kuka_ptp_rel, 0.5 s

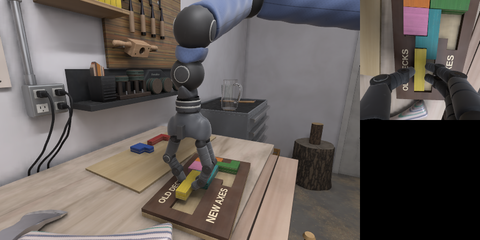R joints 107 11 -113 108 -67 11 3, 657 81 60, -1 -1 -100, -100 -3 1, 22, tips 0 -23 176, 15 21 178, -15 22 178. Torso joints 724. Camera 456 491 329, 47 -85 -24, -88 -48 -2

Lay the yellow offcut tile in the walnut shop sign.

PTP_REL {A1 -0.72, A2 0.00, A3 -0.33, A4 -0.31, A5 0.23, A6 -0.60, A7 0.19}
GRIP(7.0)
